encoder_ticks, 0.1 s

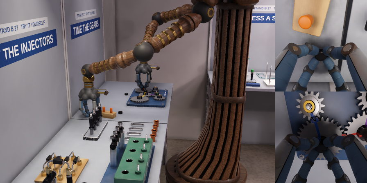R joints 45 81 -127 120 61 -65 39, 489 -171 66, 1 0 -100, 70 71 0, 20, tips 0 -19 177, 20 1 177, -1 20 177, -20 0 177. L joints 45 65 -101 68 70 -71 -16, 756 353 17, 0 0 -100, -72 70 0, 21, tips 0 19 178, 20 0 177, 0 -22 178, -21 0 177. Torso joints 444. Base. Camera 163 2208 742, 15 -95 -29, -99 -15 0
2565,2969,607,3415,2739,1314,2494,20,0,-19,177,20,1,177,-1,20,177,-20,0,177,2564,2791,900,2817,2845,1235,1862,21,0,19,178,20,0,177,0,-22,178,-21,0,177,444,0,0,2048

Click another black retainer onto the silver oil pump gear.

2564,2968,605,3413,2740,1315,2493,5,0,4,162,-13,0,154,0,-14,154,13,1,154,2565,2791,900,2818,2845,1236,1862,6,0,1,167,-4,1,162,0,5,162,4,-1,163,443,0,0,2048
